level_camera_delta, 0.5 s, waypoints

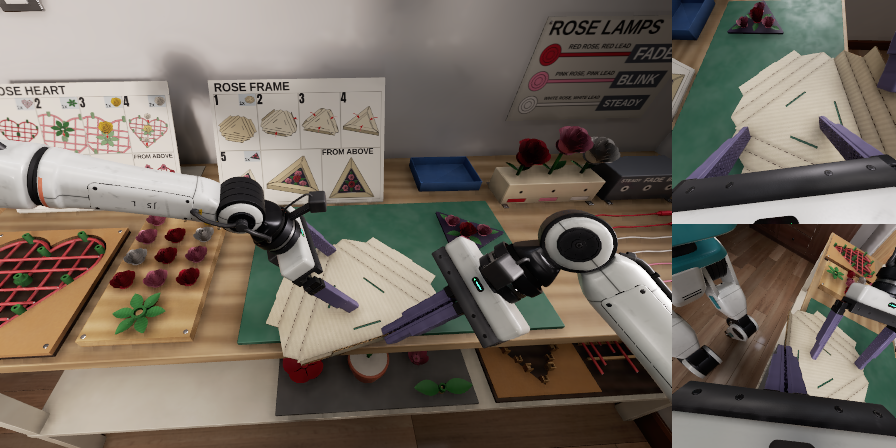R 87 431 208, -66 75 -5, -30 -20 93, 2. L 5 483 351, 52 84 16, 29 0 -96, 128. Base. Head 13 44. Camera 1274, 0 70 72, 100 0 0

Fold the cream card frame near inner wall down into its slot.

R492496526462500487501 L498508496497500501500 B500500500
